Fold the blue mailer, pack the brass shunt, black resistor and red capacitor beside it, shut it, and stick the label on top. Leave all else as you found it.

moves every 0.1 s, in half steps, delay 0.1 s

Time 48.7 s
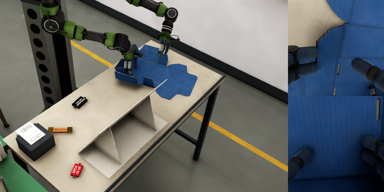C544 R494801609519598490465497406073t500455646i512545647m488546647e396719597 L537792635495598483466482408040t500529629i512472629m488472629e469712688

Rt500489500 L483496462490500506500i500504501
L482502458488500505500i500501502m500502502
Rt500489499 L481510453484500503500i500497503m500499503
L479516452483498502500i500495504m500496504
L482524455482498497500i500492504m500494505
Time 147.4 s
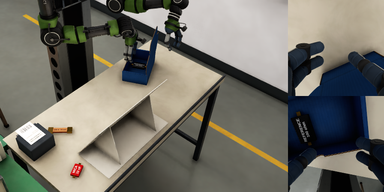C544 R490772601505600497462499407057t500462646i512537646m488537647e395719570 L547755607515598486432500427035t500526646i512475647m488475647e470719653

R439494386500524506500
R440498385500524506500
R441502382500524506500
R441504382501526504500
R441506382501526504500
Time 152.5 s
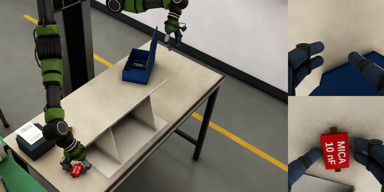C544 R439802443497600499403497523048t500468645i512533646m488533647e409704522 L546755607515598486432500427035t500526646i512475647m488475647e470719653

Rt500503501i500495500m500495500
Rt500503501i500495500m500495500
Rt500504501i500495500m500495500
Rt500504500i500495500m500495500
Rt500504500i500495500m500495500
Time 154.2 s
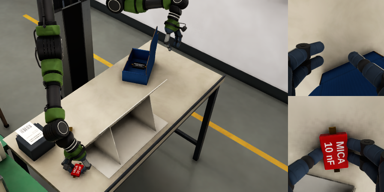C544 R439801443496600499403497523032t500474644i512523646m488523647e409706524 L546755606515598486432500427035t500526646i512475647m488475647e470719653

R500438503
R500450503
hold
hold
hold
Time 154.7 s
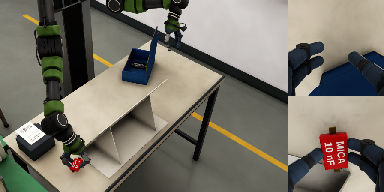C544 R439792443496600499403496523032t500474644i512523646m488523647e408708528 L546755606515598486432500427035t500526646i512475647m488475647e470719653

hold
hold
hold
R498496504
hold
R500496503
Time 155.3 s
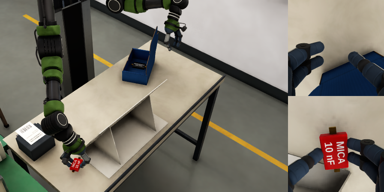C544 R439792443496600499403496523032t500474644i512523646m488523647e408708529 L546755606515598486432500427035t500526646i512475647m488475647e470719653

hold
R500498503
hold
R498494501
R493474495500498500500
R484450485501494502500
R470438468500488503500
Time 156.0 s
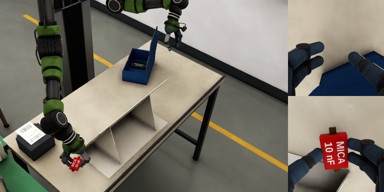C544 R438788442496600499402496522032t500474644i512523646m488523647e408708529 L547755606515598486432500427035t500526646i512475647m488475647e470719653

R456436456501482504500
R453442464501474504500
R457450487502468506500
R479460534501464504500
R501468578500464503500
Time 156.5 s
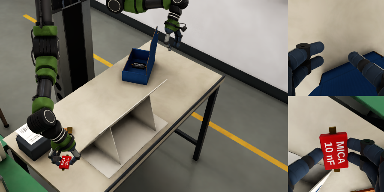C544 R430776437493600498400493502032t500474644i512523646m488523647e406706524 L546755606515598486432500427035t500526646i512475647m488475647e470719653

R520478615500464500500
R529482628500466500500
R533486633500468500500
R536488630503470500500
R536490630503472500500i500488496m500487495
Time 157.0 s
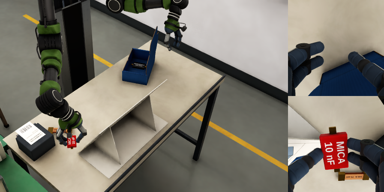C544 R436773464493600496403492476032t500474644i512523646m488523647e405716547 L547755607515598486432500427035t500526646i512475647m488475647e470719653

R536492630502474499500
R537494632502474499500
R539494630502474499500
R539492630502474499500
R537494629502476499500
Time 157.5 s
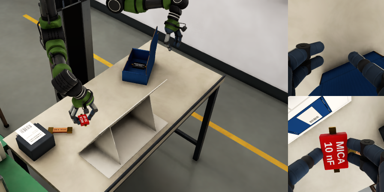C544 R445771493494600495410493457032t500474644i512523646m488522646e401719568 L547755606515598486432500427035t500526646i512475647m488475647e470719653

R537494629500476497500
R539496628502476496500
R539496628502476496500
R539496628503476497500
R540496629502476499500
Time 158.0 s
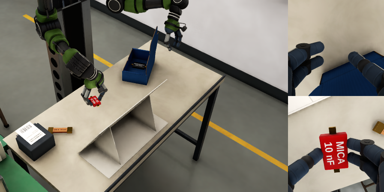C544 R454770521497600494419494441032t500474644i512523646m488522646e391718584 L547755606515598486432500427035t500526646i512475647m488475647e470719653

R542496628502474499500
R542496628500474497500
R543498627502474496500
R543498627502474496500
R546500627503474497500
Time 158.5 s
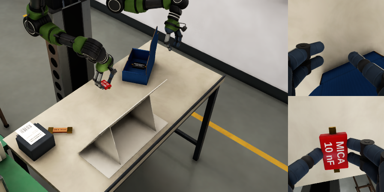C544 R463769549499600494433494426032t500474644i512523646m488522646e378716584 L547755607515598486432500427035t500526646i512475647m488475647e470719653

R547500625502474499500
R550502626502474499500
R552504624500474497500
R556504623502474496500
R560508622502472496500
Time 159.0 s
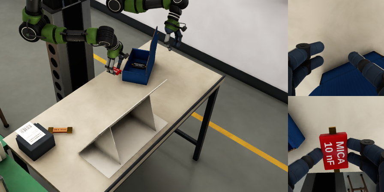C544 R474770576501600493449494414032t500474644i512523646m488522646e379717573 L547755606515598486432500427035t500526646i512475647m488475647e470719653

R568512618502470496500
R573522609500470497500
R577532595500470497500
R572546578500474497500
R564554561500478497500
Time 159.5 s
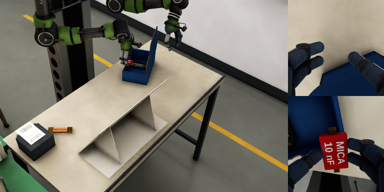C544 R490776599504600493469495405032t500474644i512523646m488522646e397719571 L547755607515598486432500427035t500526646i512475647m488475647e470719653

R546560545500484497500
R535562531502488499500
R521562521502492499500
R517562514
R509564508499498498500
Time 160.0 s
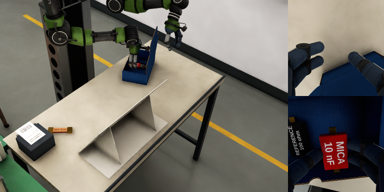C544 R498790606505600494478495403032t500474644i512523646m488522646e408719573 L547755607515598486432500427035t500526646i512475647m488475647e470719653

R507564505
R501554502
R500540500
R497524500
hold
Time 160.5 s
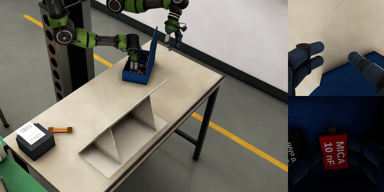C544 R499801607505600493478494403032t500474644i512523646m488522646e412718574 L547755607515598486432500427035t500526646i512475647m488475647e470719653

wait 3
Rt500511497i500491497m500491497
Rt500504499i500497499m500497499
Rt500499500i500501500m500501500
Rt500498500i500502500m500502500
Rt500497500i500503500m500503500
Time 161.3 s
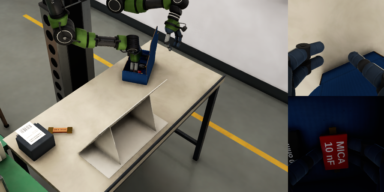C544 R499801607506600493478495403036t500472644i512525646m488525646e412718574 L547755607515598486432500427035t500526646i512475647m488475647e470719653

Rt500496500i500504500m500504500
Rt500493501i500506500m500506500
Rt500493501
Rt500493501
Rt500494501i500502500m500502500
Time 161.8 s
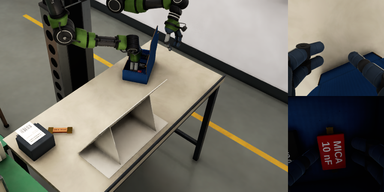C544 R499801607506600493478495403048t500466645i512531646m488531646e412718574 L547755607515598486432500427035t500526646i512475647m488475647e470719653

R497498500
R498488501t500495501
R498470504500498500500m500502500
R497440508t500502500i500499500m500499500
R495414512t500510498i500494499m500494499
R486398512t500505499i500501500m500500501
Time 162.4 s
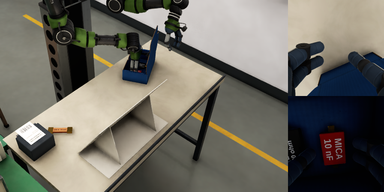C544 R499795608506600493479495402052t500463646i512531646m488531646e410718574 L547755607515598486432500427035t500526646i512475647m488475647e470719653

R480392507t500505499i500497500m500497500
R465408488501502502500t500499501i500503501m500503501
R456428467503504500500
R448448437507510502500m500503500
R443458412511514501500
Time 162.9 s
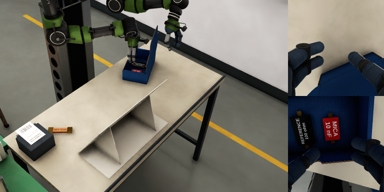C544 R493775606506600495477496403047t500467645i512531647m488531647e400719571 L547755607515598486432500427035t500526646i512475647m488475647e470719653

R444466392514516501500
R445474384514518501500
R448480381513520502500
R448486378511522501500
R448490378508524503500
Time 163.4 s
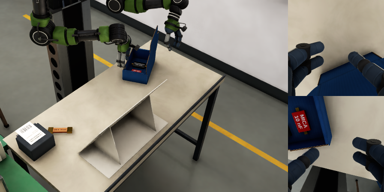C544 R481768581505600505465506407048t500467646i512532647m488532647e386718573 L547755606515598486432500427035t500526646i512475647m488475647e470719653

R445494378504526505500
R442498381501530507500
R439500383497534508500
R436504386492538512500
R435506387488540513500
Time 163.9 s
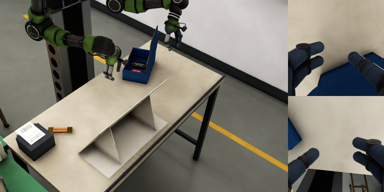C544 R469767555502600507444507417048t500467646i512532647m488532647e384717581 L547755606515598486432500427035t500526646i512475647m488475647e470719653

R434508393486540515500
R437510399483540514500
R435512403483540514500
R435512406483542514500
R429514405485542513500
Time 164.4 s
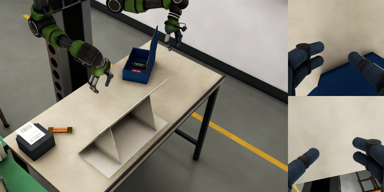C544 R455769532493600498422494438048t500467646i512532647m488532647e387717586 L547755606515598486432500427035t500526646i512475647m488475647e470719653

R425514406486544512500
R416516406488544508500
R409518410490544503500
R398522419493542495500
R389524427498540489500
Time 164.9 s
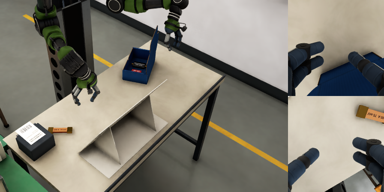C544 R437772512487599494407486467048t500467646i512532647m488532647e393717588 L547755606515598486432500427035t500526646i512475647m488475647e470719653

R387534436501536483500
R392546442503532482500
R415564454501524486500
R442570463501516492500
R469554479
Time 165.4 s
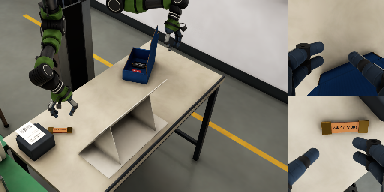C544 R415782499498600498400498491048t500467646i512532647m488532647e400718584 L547755606515598486432500427035t500526646i512475647m488475647e470719653

R485526489500504500500
hold
hold
hold
R500508506t500492500i500508500m500508500
